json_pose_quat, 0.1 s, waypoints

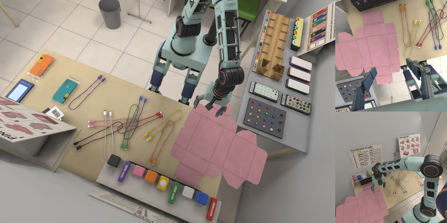R 393 233 283, 3 0 -100, -1 -100 0, 99. Base. Camera 819 102 1105, -38 -4 -92, -34 93 10
{"arm": {"position": [0.393, 0.233, 0.283], "rotation": [0.000, 1.000, -0.007, 0.014], "gripper": 0.099}, "base": [0.000, 0.000, 0.000]}

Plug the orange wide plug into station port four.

{"arm": {"position": [0.477, 0.183, 0.223], "rotation": [0.002, 0.997, -0.022, 0.071], "gripper": 0.030}}
